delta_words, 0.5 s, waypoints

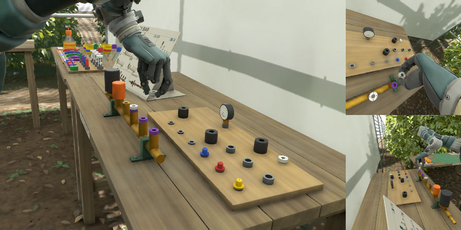R -40 204 734, 1 100 0, 93 -1 -37, 15, tips 14 31 124, 24 59 125, 6 62 125, -10 43 56, -22 42 51. Base. Camera 369, 1 34 94, 100 -4 0

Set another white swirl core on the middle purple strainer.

R left 25 down 48 near 10 cw 7 close 15t501508498i499496499m500497499r500499500l500500500 B500500500
